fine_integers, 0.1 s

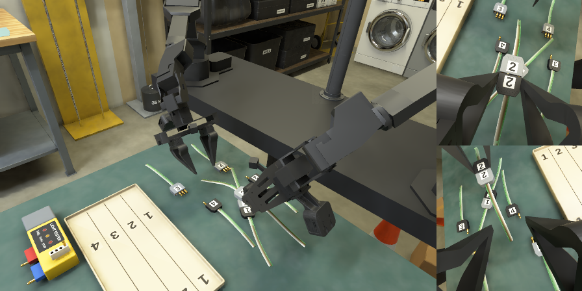R 450 18 87, 6 59 -81, 99 -12 -1, 48. L 436 158 78, 0 -53 -85, -100 0 0, 31. Camera 790 403 518, -57 -57 -59, -71 70 2
44961,1829,8651,-19800,-17503,-6382,4776,43569,15764,7787,19100,-19013,5414,3128

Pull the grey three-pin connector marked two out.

42390,3356,11278,-19123,-17692,-6568,4787,41836,13495,8183,18613,-19181,5360,2128
